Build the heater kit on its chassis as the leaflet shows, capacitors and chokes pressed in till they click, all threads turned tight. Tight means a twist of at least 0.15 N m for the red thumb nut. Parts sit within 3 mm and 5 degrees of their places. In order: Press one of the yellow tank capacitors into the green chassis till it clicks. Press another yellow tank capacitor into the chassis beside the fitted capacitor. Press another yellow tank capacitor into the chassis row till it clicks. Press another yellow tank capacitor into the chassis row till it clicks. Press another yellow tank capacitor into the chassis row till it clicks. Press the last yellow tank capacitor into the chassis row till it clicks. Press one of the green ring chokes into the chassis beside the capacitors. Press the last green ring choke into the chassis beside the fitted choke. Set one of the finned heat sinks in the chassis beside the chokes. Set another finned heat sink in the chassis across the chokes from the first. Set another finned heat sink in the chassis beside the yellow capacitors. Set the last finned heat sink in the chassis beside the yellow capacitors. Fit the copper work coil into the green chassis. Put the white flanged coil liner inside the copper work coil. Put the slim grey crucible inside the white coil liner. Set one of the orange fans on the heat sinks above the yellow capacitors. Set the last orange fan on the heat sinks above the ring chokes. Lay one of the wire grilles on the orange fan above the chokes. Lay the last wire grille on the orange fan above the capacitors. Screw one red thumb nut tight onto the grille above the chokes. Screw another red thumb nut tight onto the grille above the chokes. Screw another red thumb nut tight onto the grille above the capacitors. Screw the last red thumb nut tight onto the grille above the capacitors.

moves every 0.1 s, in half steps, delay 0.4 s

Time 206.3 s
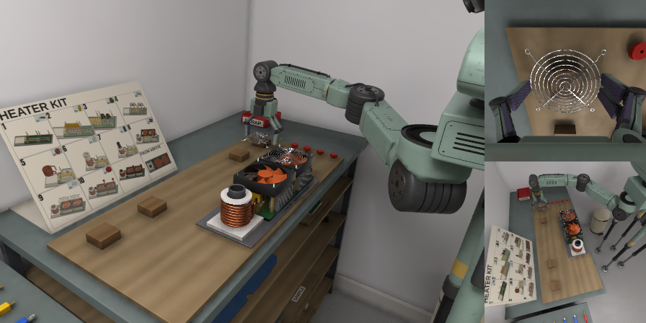C525 R522621555500600500585500447110e589569495

hold
hold
R499484498
R498466492
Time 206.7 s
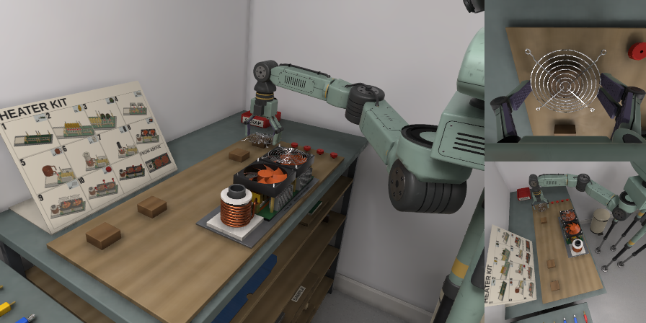C525 R522621555500600500585500447110e589569495

R499444465e518466496
R499434434e539454492
R498432403e555452489
R497442384e557460488
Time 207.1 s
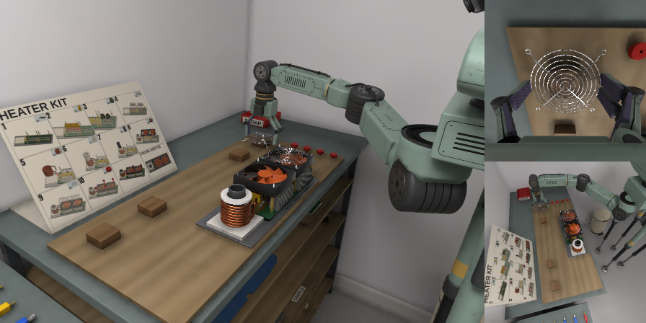C525 R522619555500600500585500447109e589568494

R496456373e554466487
R497464370e545470487
R498468368e538472486
R497474366e529474486
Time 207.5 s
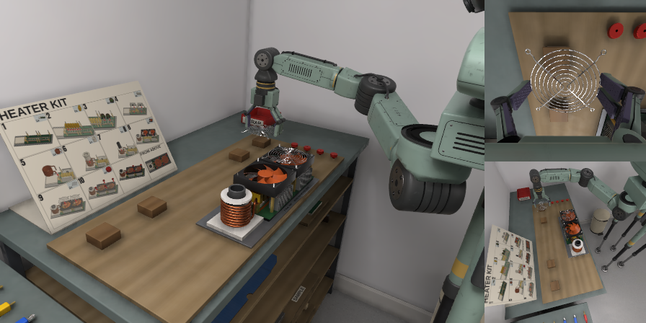C525 R522607540500600501585501447109e600559492

R496478362e520472486
R496482362e512474488
R496484364e506474488
R497490366e495494498
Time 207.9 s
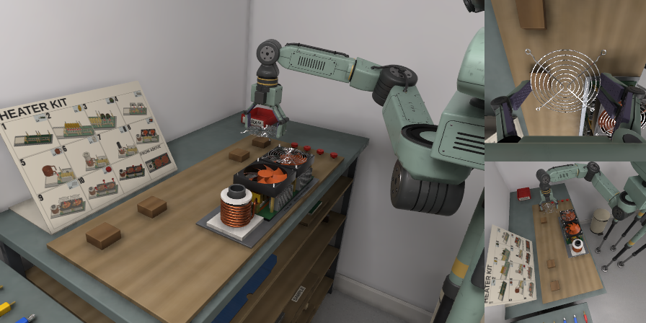C525 R521599514500600501585501447109e608553489

R496494364e481508507
R496500368e474504506
R497508384e473492500
R497518402e470506506
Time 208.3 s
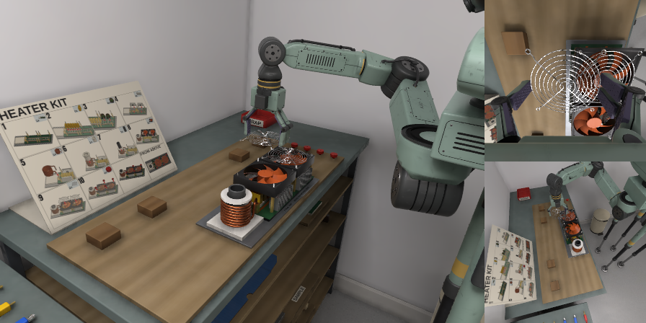C525 R521596486500600501585501447109e610548487

R498524436e469530515
R498526468e478532515
R498516487500500500500e491518509
Re497506504
